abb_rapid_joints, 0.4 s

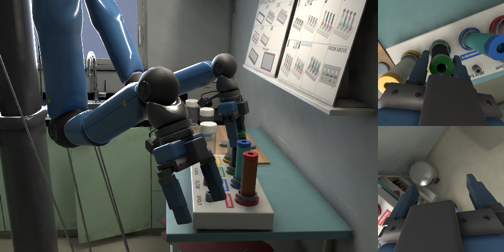R joints 42 -5 127 -1 -94 1, 376 -486 178, 34 -32 -88, -68 -73 0, 94. L joints -32 22 91 0 -98 -1, 531 -68 155, 22 -14 -97, -54 -84 0, 45. Torso joints 800. Base. Camera 310 -1028 486, 7 96 -28, 100 -7 2
T_ROB_R: MoveAbsJ [42.1,-4.9,126.5,-0.5,-93.5,0.6], vmax, fine, tool0;
T_ROB_R: g_MoveTo 94.0;
T_ROB_L: MoveAbsJ [-32.1,21.6,91.3,0.2,-98.0,-0.5], vmax, fine, tool0;
T_ROB_L: g_MoveTo 45.2;
Set_torso [800.4];
Set_base [0.0,0.0,0.0];

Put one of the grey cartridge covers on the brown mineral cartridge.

T_ROB_L: MoveAbsJ [-32.1,22.1,92.2,0.2,-99.4,-0.6], vmax, fine, tool0;
T_ROB_L: g_MoveTo 45.3;
Set_base [0.0,0.2,0.0];
